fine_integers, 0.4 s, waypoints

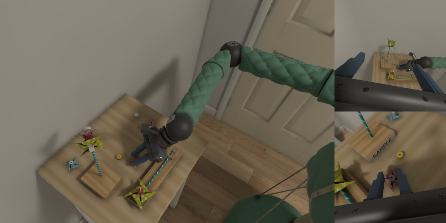R 794 130 33, 58 41 -71, 58 -82 0, 28. L 549 407 342, 88 -43 -19, -44 -90 -1, 110. Camera 623 473 782, 14 -61 -78, -94 -32 8
79394,13023,3329,-25792,-8194,-10674,2801,54927,40708,34181,21736,-5136,17925,11000

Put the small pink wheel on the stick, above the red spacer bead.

79410,12986,2665,-25795,-8185,-10686,2801,54909,40698,34190,21727,-5146,17942,11000
